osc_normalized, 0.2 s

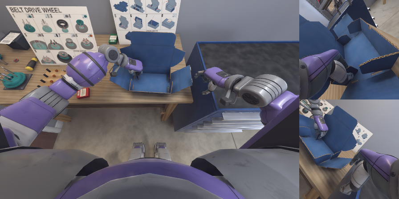R 346 -246 125, 20 7 -98, 92 33 22, 49, tips 14 3 124, 15 91 125, 6 44 74, -10 40 66. L 478 79 30, 20 5 -98, -15 99 2, 0, tips 17 -41 122, 17 -53 123, 7 -46 60, -10 -43 56. Base. Head 0 66. Camera 80 0 536, 41 0 -91, 0 -100 0

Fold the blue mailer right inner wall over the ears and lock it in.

[0.000, 0.000, 0.000, 0.000, 0.000, 0.000, -0.03, 0.000, 0.000, 0.000, 0.000, 0.000, 0.000, 0.000, 0.000, 0.000, 0.000, 0.000, 0.000, 0.012, -0.001, 0.005, 0.011, 0.143, 0.001, 1.00, 0.000, 0.000, 0.000, 0.000, 0.000, 0.000, 0.000, 0.000, 0.000, 0.000, 0.000, 0.000, 0.000, 0.000, 0.000, 0.000, 0.000]
